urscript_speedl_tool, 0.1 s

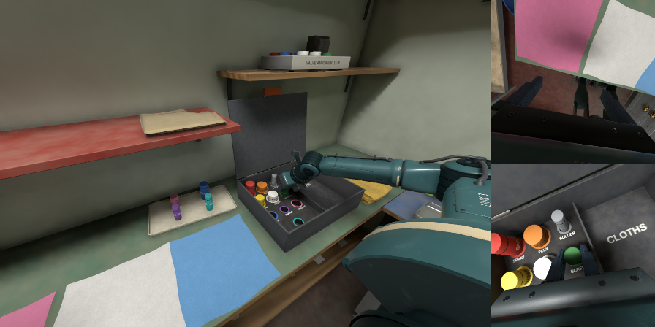R 157 440 570, -21 82 53, 93 0 36, 28. L -390 287 15, 0 100 0, 84 0 55, 110. Base. Head -33 30. Camera 497, 0 50 87, 100 0 0

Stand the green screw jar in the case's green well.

speedl(in_tool([-0.001, 0.001, 0.005, 0.00, 0.00, 0.00]), a=5) # right
rq_move(155) # right
speedl(in_tool([0.000, 0.000, 0.000, 0.00, 0.00, 0.00]), a=5) # left
rq_move(0) # left
set_base([0.000, 0.000, 0.00])
set_head([0.00, 0.00])
